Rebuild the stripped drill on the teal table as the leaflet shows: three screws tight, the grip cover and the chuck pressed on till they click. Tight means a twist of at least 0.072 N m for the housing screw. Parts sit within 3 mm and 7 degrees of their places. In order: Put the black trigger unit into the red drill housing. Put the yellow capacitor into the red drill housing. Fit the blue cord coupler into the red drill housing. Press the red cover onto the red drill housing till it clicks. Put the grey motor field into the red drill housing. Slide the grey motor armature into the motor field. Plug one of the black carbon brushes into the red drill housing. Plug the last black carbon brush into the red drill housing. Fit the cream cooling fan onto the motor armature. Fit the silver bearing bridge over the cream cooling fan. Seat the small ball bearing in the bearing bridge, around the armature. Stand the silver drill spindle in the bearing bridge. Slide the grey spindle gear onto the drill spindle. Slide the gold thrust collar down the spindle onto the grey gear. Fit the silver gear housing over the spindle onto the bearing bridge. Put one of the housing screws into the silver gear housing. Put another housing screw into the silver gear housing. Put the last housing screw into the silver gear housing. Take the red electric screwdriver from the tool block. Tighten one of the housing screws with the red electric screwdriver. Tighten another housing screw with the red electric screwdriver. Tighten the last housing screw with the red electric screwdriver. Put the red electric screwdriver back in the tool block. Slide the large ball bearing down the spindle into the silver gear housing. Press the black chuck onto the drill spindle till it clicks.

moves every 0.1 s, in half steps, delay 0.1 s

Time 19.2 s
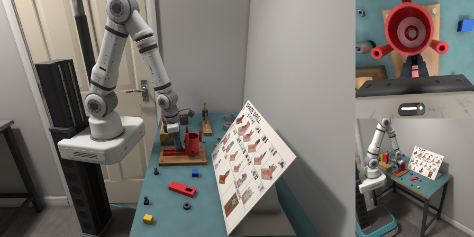C524 R494629464517599500497501400013e450486472

R500508500
hold
R503508501503498501500
R503506501
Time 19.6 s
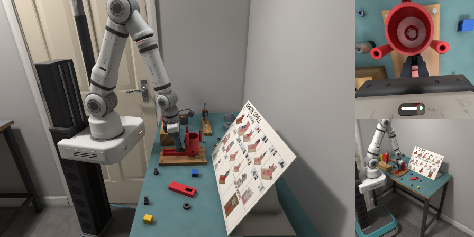C524 R494629464516599501497502400013e450486472

R503504501501500502500
hold
R500500500
hold
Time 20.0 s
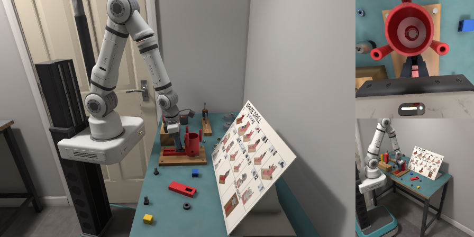C524 R494629464516599501497502400013e450486472

hold
hold
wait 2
R502500499497500499500
R504502500
